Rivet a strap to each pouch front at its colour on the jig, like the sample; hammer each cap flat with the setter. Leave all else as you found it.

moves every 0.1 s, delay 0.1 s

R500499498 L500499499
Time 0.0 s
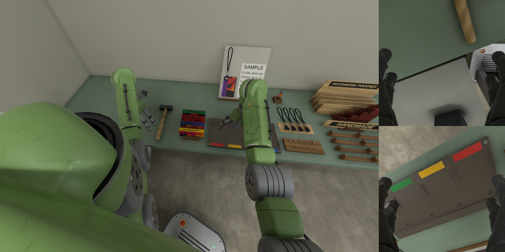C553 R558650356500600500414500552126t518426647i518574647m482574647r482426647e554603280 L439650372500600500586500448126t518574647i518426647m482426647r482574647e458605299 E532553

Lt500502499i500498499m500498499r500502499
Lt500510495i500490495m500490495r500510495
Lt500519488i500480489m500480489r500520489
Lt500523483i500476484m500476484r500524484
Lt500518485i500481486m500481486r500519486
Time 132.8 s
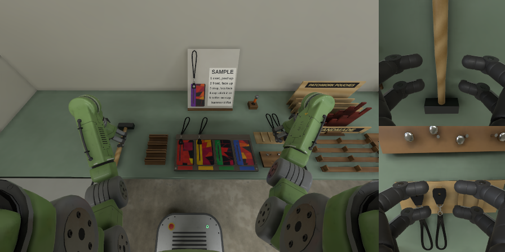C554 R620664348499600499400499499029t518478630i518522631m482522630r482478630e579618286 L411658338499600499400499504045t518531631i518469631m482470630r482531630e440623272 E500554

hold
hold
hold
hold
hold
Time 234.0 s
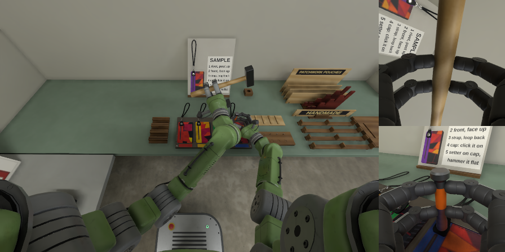C554 R563658380452507588588501548007t518487630i518510630m482511630r482487631e561622263 L526606379489500599457410496017t517518630i518486630m482483629r482516629e480634269 E500554

L499550500498500515500
L500606500497499534500
L499598499497500531500
L499483499501501493500
L500419499502501472500
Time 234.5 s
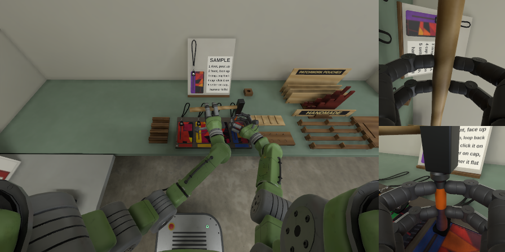C554 R563658381452507588588501548007t518487630i518510630m482511630r482487631e561622263 L526640380488500599494400499017t517518630i518485630m482485629r482517629e476638265 E500554

L500499498500500500500
L499583498497500527500i500529478
L499512499499500502500
L500415500503500471500
L499479498500500493500
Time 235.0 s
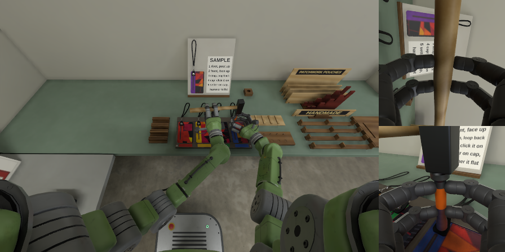C554 R563658380452507588588501548007t518487630i518510630m482511630r482487631e561622263 L526635380489500599488401499017t517519630i518486630m482481630r482514629e476638265 E500554

L499582498497500527500
L498538499499500511500m500528479r500469476
L500419501503500472500
L499460499500500486500m500532477r500473478
L499573498497500524500
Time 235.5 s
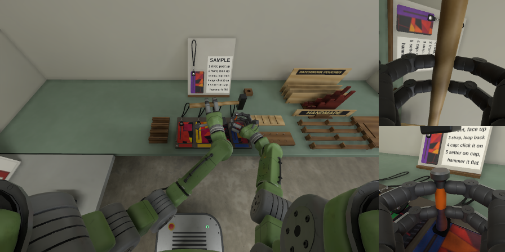C554 R563658380452507588588501548007t518487630i518510630m482511630r482487631e561622263 L526624380488500599475403497017t517518630i518486630m482482629r482515629e477636266 E500554

L498559498498500518500m500527479r500469476
L499434500503501477500m500530478r500472477
L499443499501501481500
L499553498498500518500r499473478
L499574498497500522500i499529477m499528479r499469476
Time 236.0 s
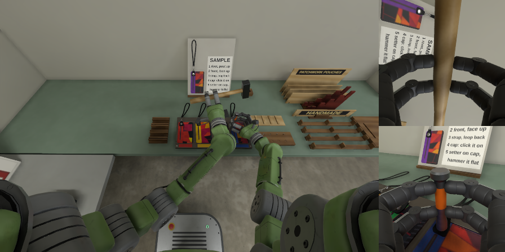C554 R563659380452507588588501548007t518487630i518510630m482511630r482487631e561622263 L526620380489500599473404497017t517518630i518485630m482486629r482518629e477636266 E500554

L500459500502500485500i499528478m499529479r499471478
L500430499502500476500
L499526498499500509500
L498582498496500525500
L499487500500500494500
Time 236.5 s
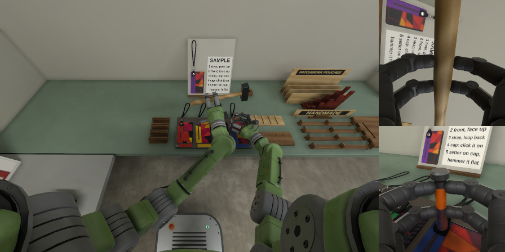C554 R563659381452507588588501548007t518487630i518510630m482511630r482487631e561622264 L526630380489500599484401498017t517518630i518486630m482485629r482517629e477637266 E500554

L500422500502500473500
L499502498500500500500t502480487i499528477m499533477r499475479
L499586497497500527500i499529477m499530478r499472477
L499515499499501503500
Rt500506497i500486491 L500416500503501471500t499480488i499528478m499530479r499471477
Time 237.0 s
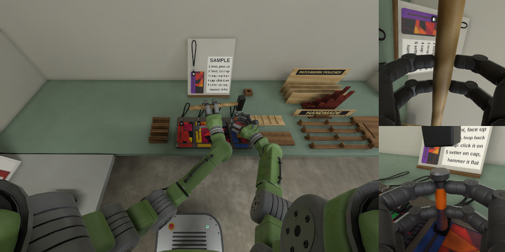C554 R563658381452507588588501548007t518487629i518510630m482511630r482487631e561622264 L526640380488500599494400500017t520519630i518485629m482484629r482517629e476638266 E500554

L499480498501500493500i499528479m499532478r499474479
L498585498497500527500i499528479m499531478r499472478
L498539499498500511500i499529478m499527479r499469476
L500420500503500473500t499480486i499528478m499531478r499472478
L499461498501500486500
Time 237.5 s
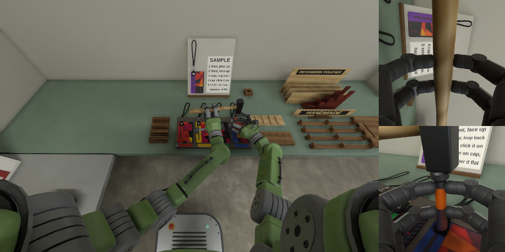C554 R563658381452507588588501548007t518487630i518510630m482511630r482487631e561622263 L526636380489500599490401499017t519519631i518485630m482482630r482515629e476637265 E500554

L499574498497500524500
L498562499497500518500i499530477m499528479r499469476
L499438500502500478500i499529478m499530478r499472478
L499438498501500479500
L500542498499501514500
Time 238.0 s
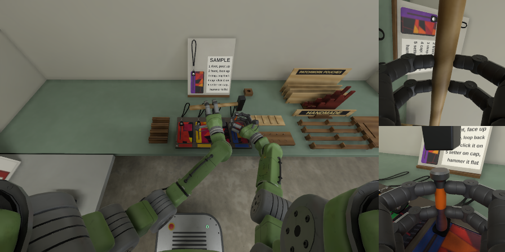C554 R563659380452507588588501548007t518487630i518510630m482510629r482487631e561622263 L526627379488500599479402498017t519518630i518485630m482482630r482515629e476636265 E500554

L499581499497500525500t499482488m499528479r499470476
L498479500501500491500
L499421499502500473500m499531478r499472478
L499504498500500502500
L499588498497500528500
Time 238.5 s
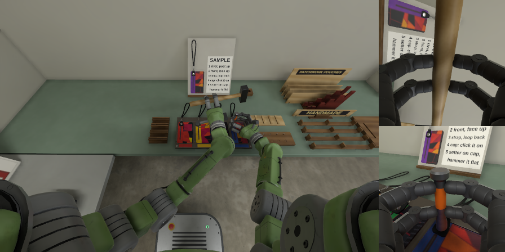C554 R563659380452507588588501548007t518487630i518510630m482511630r482487631e561622263 L526620380489499599473404496017t520517629i518485630m482485629r482517629e477636266 E500554

L499518499499501504500m500529479r500470477
L500415500503501471500
L499471498501500490500m500532477r500474478
L499584498497500526500m500532476r500473477
L499558499498500517500m500528479r500469476
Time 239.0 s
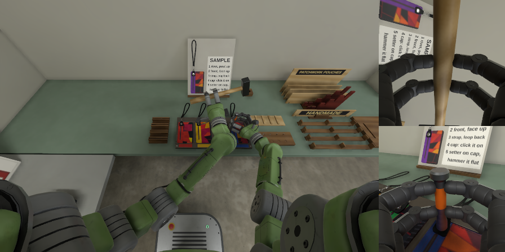C554 R563659380452507588588501548007t518487630i518510630m482511630r482487631e561622263 L526622380489500599476403497016t520517629i518485630m482486629r482518630e477636266 E500554

L499444500502500480500m500530477r500472477
L499406498502500467500
L499420497502500472500
L499458498501500485500
L499483500501500494500
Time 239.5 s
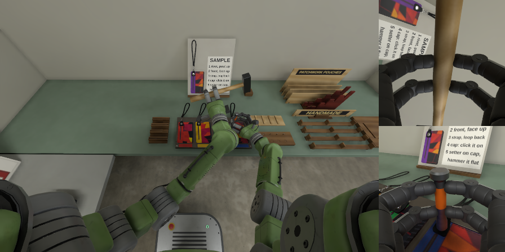C554 R563659380452507588588501548007t518487630i518510630m482511630r482487631e561622263 L526611379489501599461408497017t520518629i518485630m482484629r482516629e479634268 E500554

hold
hold
hold
hold
L500499499
hold
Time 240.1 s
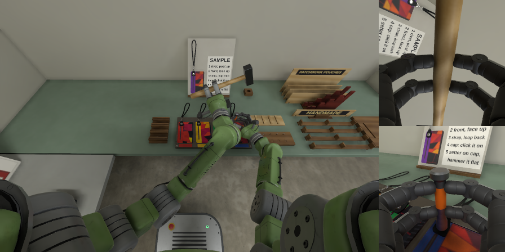C554 R563659380452507588588501548007t518487630i518510630m482511630r482487631e561622263 L526607379489501599457410496017t520518629i518485630m482484629r482516629e479633268 E500554

hold
hold
L499510498500501501500
L499531496500501509500
L499587497498501528500
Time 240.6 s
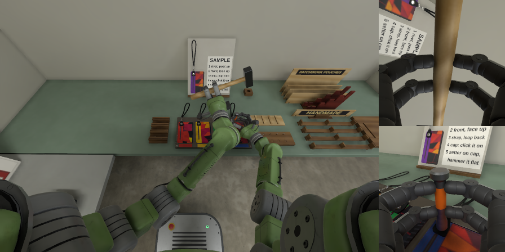C554 R563659380452507588588501548007t518487630i518510630m482511630r482487631e561622263 L526613379490500599464407496017t520518629i518485630m482484629r482516629e477634267 E500554

L500617499496501538500
L499525499499500507500
L499417500503500472500
L499479498500500492500r501473479
L499578498496500525500
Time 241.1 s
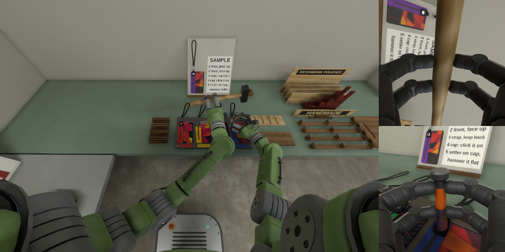C554 R563659380452507588588501548007t518487630i518510630m482511630r482487631e561622263 L526620379490498600473404496017t520518629i518485630m482485629r482517629e476636265 E500554

L498526499498500506500i501530477m501527479r501468476
Ri500487493m500484489 L500418501503500472500m501530477r501472477
L499480498501500493500
L499579497497500526500
L498527499498500507500i501530477m501527479r501469477
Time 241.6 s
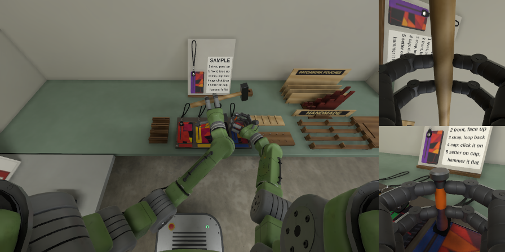C554 R563659381452507588588501548007t518487630i518510630m482511630r482487631e561622264 L526633379490501599485401499017t520518629i518485630m482484629r482517629e476636266 E500554

L500419501503501472500i501529478m501530478r501472478
L499481498501500493500
L499580497497500526500
L499526499499500506500i501530477m501527479r501469476
L500419501503500472500i501529477m501530477r501472477
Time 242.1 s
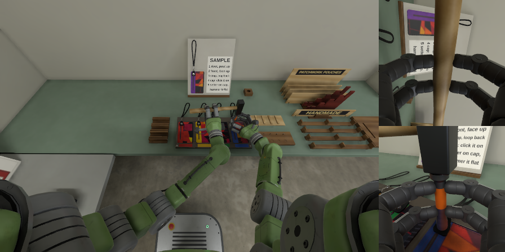C554 R563658381452507588588501548007t518487630i518510630m482511630r482487631e561622264 L526641379490501599494400500016t520517629i518485630m482485629r482517629e475637265 E500554

L499481498500500494500i501529477m501532477r501474479
L499580497497500526500i501529477m501531477r501472478
L498527498499500506500i501530477m501527479r501468476
L500419500503501472500i501529478m501530478r501472478
L499481499500500494500i501529477m501532477r501474478
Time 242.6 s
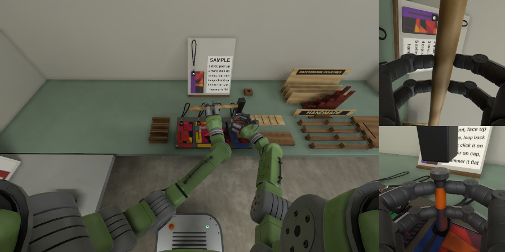C554 R563659380452507588588501548007t518487630i518510630m482510630r482487631e561622263 L526629379490500599481402498017t520518629i518485630m482483629r482515629e475637264 E500554

L499580498497500526500i501529478m501532477r501473478
L498526499499500506500i501530477m501527479r501469476
L500420500503500472500i501529477m501531477r501472477
L499481498500500493500i501529477m501532477r501474478
L499581497497500526500i501529477m501531477r501472478
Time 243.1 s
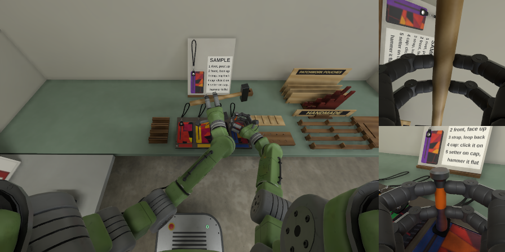C554 R563659380452507588588501548007t518487630i518510630m482511630r482487631e561622263 L526619379490499599472404496017t520518629i518485630m482485629r482517629e476635265 E500554

L498527499499500507500i501530477m501527479r501469476
L500420500503501473500i501529477m501531477r501472477
L499481498500500493500i502529477m502532477r502474478
L499580497497500525500i502529477m502531477r502473478
L498526499498500506500i502530477m502527479r502469476
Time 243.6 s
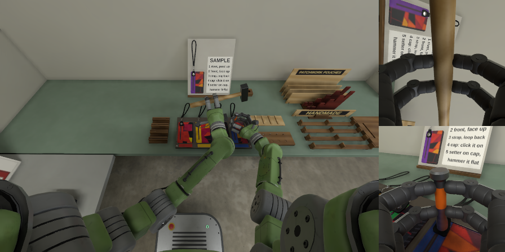C554 R563659381452507588588501548007t518487630i518510630m482511630r482487631e561622264 L526632379490501599485401499017t520518629i518485630m482484629r482516629e476635266 E500554

L500421501503501473500i502529477m502531477r502472477
L499481498500500493500i502529477m502532477r502474479
Ri500487491m500485490 L498581497497500526500i502529477m502531477r502472478
L499525499499500507500t498482489i502530477m502527479r502469477
L500420500503500472500i502529477m502531477r502472477
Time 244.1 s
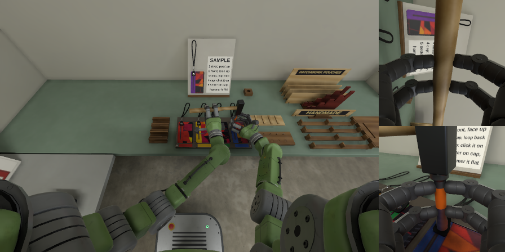C554 R563659381452507588588501548007t518487630i518510630m482511630r482487631e561622264 L526641379490500599494400500017t520517629i518485630m482485629r482517629e475637265 E500554

L499480498500500493500t498481488i502529477m502532477r502474478
L499580497497500526500i502530477m502531477r502472477
L498526499499500506500i502530477m502527479r502469476
L500420501503501472500i502529477m502531478r502472478
L499480499500500493500i502529477m502532477r502474479
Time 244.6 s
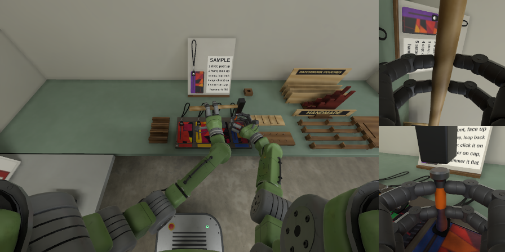C554 R563659380452507588588501548007t518487630i518510630m482510629r482487630e561622263 L526629379490499599482402498017t520518629i518485630m482483629r482515629e475637264 E500554

L499580497497500526500i502529477m502531477r502472478
L499527498499500507500i502530477m502527479r502469476
L500420500503500472500i502529477m502531477r502472477
L499481498500500493500i502529477m502532477r502474478
L499582497496500526500i502529477m502531477r502473478
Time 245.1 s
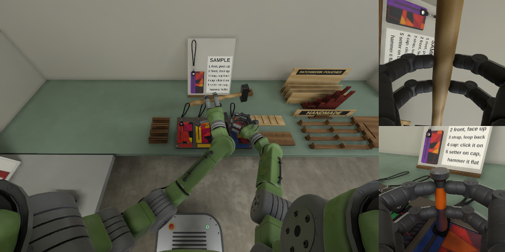C554 R563659380452508587588501548007t518487630i518510630m482511630r482487631e561622263 L526619379490499599472404496017t520518629i518485630m482485629r482517629e476635265 E500554

L498542499498501512500i502530477m502527479r502468476
L500429501503501476500i502529477m502530477r502472477
L498405498502500467500i502529477m502531477r502473478
L499428497502500474500i502529477m502531477r502473478
L499466498501500487500i502529477m502530478r502472478
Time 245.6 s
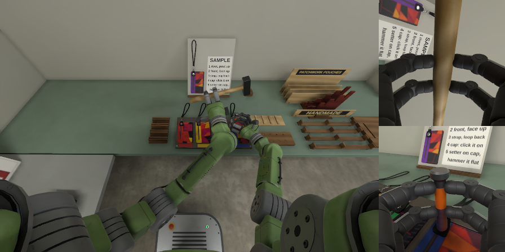C554 R563659380452507588588501548007t518487630i518510630m482511630r482487631e561622263 L526613378491501600463407497017t520518629i518485629m482484629r482516629e477634266 E500554

L499487500i502529477m502531478r502472478
L499499500i502529477m502531478r502472478
Li503529477m503531478r503472478
R499502498 Li503529477m503531478r503472478
R499495498 Li503529477m503531478r503472478
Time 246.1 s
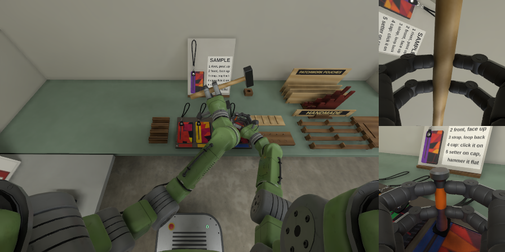C554 R563659380452507588588501548007t518487630i518510630m482511630r482487631e561622263 L526607378490500600457410496017t520518629i518485629m482484629r482516629e478632267 E500554

R498486498 Li503529477m503531478r503472478
R499480499 Li503529477m503531478r503472478
R499481498 Li503529477m503531478r503472478
R499488498 Li503529477m503531478r503472478
Li503529477m503531478r503472478
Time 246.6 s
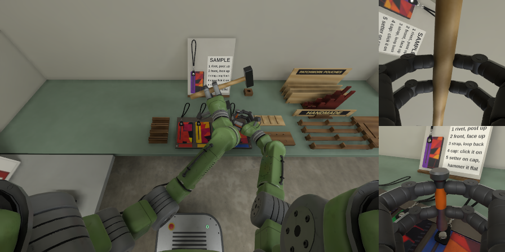C554 R563652380452508588588502548007t518487630i518510630m482511630r482487631e560620260 L526607378490500600457410496017t520518629i518485629m482484629r482516629e478632267 E500554

Li503529477m503531478r503472478
Li503529476m503531477r503472477
Li503529476m503531477r503472477
Li503529477m503531478r503472478
R498499498 Li503529477m503531478r503472478
R498505498503500501500 Li503529476m503531477r503472477
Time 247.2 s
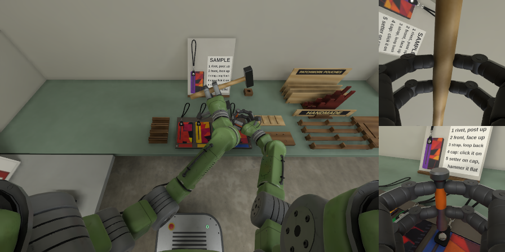C554 R563652380452508587588502548007t518487630i518510630m482511630r482487631e559619260 L526607378490500600457410496017t520518629i518485629m482484629r482516629e478632266 E500554

R499511498505500503500 Li503529476m503531477r503472477
R499513498504500502500 Li503529476m503531477r503472477
R499512498502500501500 Li503529476m503531477r503472477
R499510498 Li503529476m503531477r503472477
R499508498 Li503529476m503531477r503472477
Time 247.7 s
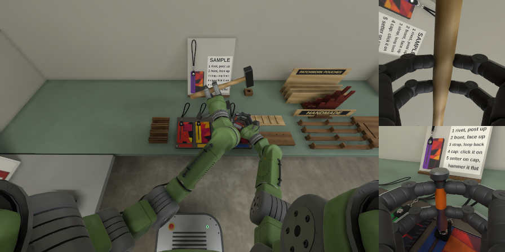C554 R563657379452501588588502548007t518487630i518510630m482511630r482487631e560623262 L526607378490500600457410496017t520518629i518485629m482484629r482516629e478632266 E500554

R498507498500500500500 Li503529476m503531477r503472477
Li503529476m503531477r503472477
L500499501500500498500i503529476m503531477r503472477
Li503529476m503531477r503472477
L499500500i503529476m503531477r503472477
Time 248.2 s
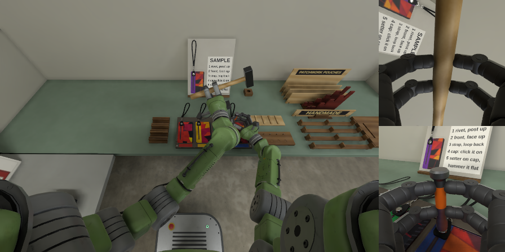C554 R563658380452500588588501548007t518487630i518510630m482510630r482487630e561624264 L526607379490500600457410496017t520518629i518485629m482484629r482516629e478632268 E500554

L500507499500500501500i503529476m504531477r503472477
L501526498499499508500i504529476m504531477r504472477
L501583499497499528500i504529476m504531477r504472477
L500617500496500539500i504529476m504531477r504472477
L499525499499500507500i504529476m504530478r504471477
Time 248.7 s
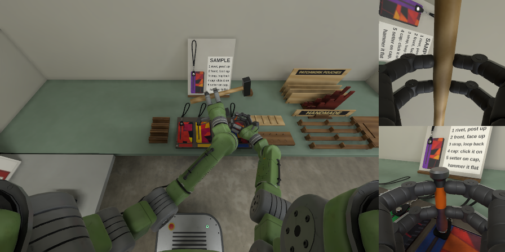C554 R563658381452501588588501548007t518487630i518510630m482511630r482487630e561624264 L527624379489500599476403498017t520518629i518485629m482484629r482517629e477635266 E500554

L500417500503500471500i504529476m504530478r504471477
R499503497 L500477498500500492500i504529476m504532477r504473478
L498578497497500525500i504529476m504531477r504472477
L498526499499500506500i504530476m504527479r504469476
L500418501503500472500i504529476m504531476r504472477
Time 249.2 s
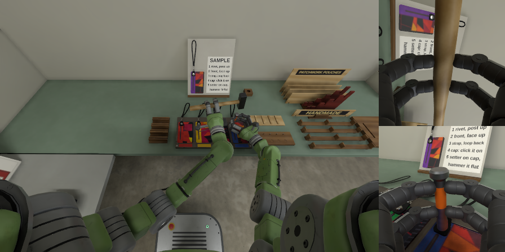C554 R563659380452501588588501548008t518487630i518510630m482511630r482488631e561624264 L526639379489501599493400500017t520518629i518485629m482483629r482516629e476637265 E500554

L500478499500500493500i504529476m504532477r504474478
L499580497497501525500i504530476m504531477r504472477
L498526499499501506500i504530476m504527479r504469476
L499420501503500473500i504529477m504531478r504472478e504493505
L499480498500500493500i504529476m504532477r504474478e501500501
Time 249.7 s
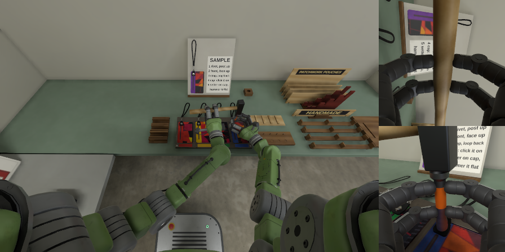C554 R563658380452501588588501548007t518487630i518510630m482511630r482487630e561624264 L526635378490500599488401499017t520519629i518485629m482482629r482514628e476636265 E500554

Re501498503 L499581497496500525500i504530476m504531477r504472477
L499525499499500506500i504530476m504528479r504469476
L500419500503500472500i504529476m504531477r504472477
L499480498500500493500i504529476m504532477r504474478
L498580497497500526500i504529476m504531477r504472477
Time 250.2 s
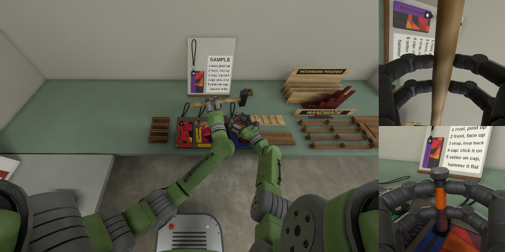C554 R563658380452501588588502548007t518487630i518510630m482510629r482487630e561622263 L527621378489500599474403497017t520518629i518485629m482483629r482515629e477634265 E500554

L498526499499500506500i504530476m504527479r504469476
L500420501503500472500i504529476m504531477r504473477
L499481499500500493500i504529476m504532477r504474478
L499580497497501526500i504529476m504531477r504473477
L498527498499501506500i504530476m505527479r504469476
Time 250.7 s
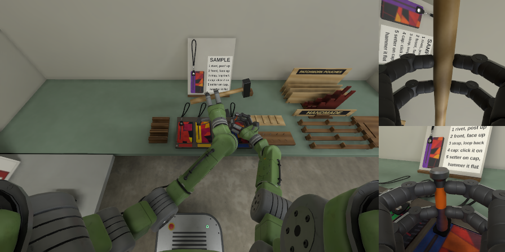C554 R563658380452501588588501548007t518487630i518510630m482511630r482488630e561623264 L527623379489500599477403497017t520517629i518485629m482486628r482518629e477635266 E500554

L499421500503500472500i504529476m505531478r504472478
L499480499500500493500i505529476m505532477r505474478
L499583498497500527500i505529476m505531477r505473477
L498541498498500512500i505530476m505527479r505469476
L500429500503500475500i505529476m505531477r505472478
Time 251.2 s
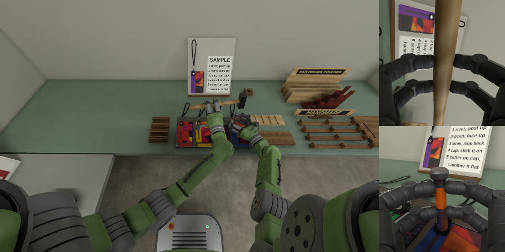C554 R563658380452500588588501548007t518487630i518510630m482511630r482488630e561623265 L526638379489501599493400500017t520518629i518485629m482483629r482516628e476636265 E500554

L499404498503500467500i505529476m505531478r505473478
L499429497502501475500i505529476m505531477r505473478
L499466499500501486500i505530476m505531477r505472477
L499488500500500494500i505529476m505531477r505472477
Li505529476m505531477r505472477
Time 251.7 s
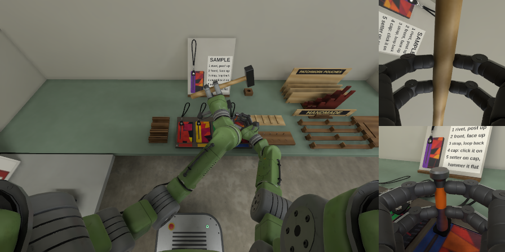C554 R563658380452501588588501548007t518487630i518510630m482511630r482488630e561623264 L527605378490501600456410496017t520518629i518485629m482484629r482516629e479632268 E500554

Li505529476m505531477r505472477
R498502498 L499498499i505529476m505531477r505472477
R498495498 Li505529476m505531477r505472477
R498486498 Li505529476m505531477r505472477
R499480499 Li505529476m505531478r505472477
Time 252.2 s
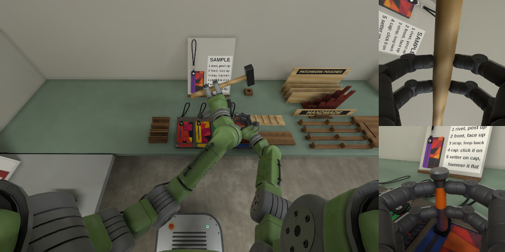C554 R563658380452501588588502548007t518487630i518510630m482511630r482488630e561622263 L526606378490501599456410496017t520518629i518485629m482484629r482516629e479632267 E500554

R499481499 Li505529476m505531478r505472477
R499488498 Li505529476m505531477r505472477
Li505530476m505531477r505472477
Li505529476m505531478r505472477
Li505529476m505531478r505472477
